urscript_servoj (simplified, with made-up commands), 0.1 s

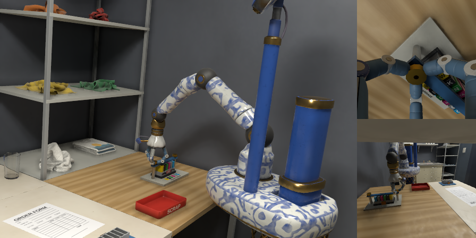R joints -16 50 -1 86 2 44 65, 574 138 93, -1 0 -100, 62 -79 -1, 21, tips 0 -19 132, 16 9 132, -16 9 132. Torso joints 524. Base. Camera -920 1199 687, 77 -61 -19, -60 -79 10
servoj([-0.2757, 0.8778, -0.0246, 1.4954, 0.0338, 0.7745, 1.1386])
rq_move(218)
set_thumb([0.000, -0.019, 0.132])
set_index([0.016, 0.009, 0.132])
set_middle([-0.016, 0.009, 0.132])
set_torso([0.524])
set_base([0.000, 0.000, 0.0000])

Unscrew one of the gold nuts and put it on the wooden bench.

servoj([-0.1860, 0.8812, 0.1073, 1.4940, -0.1058, 0.7781, 0.7013])
rq_move(244)
set_thumb([0.000, -0.013, 0.129])
set_index([0.008, 0.004, 0.127])
set_middle([-0.009, 0.005, 0.127])
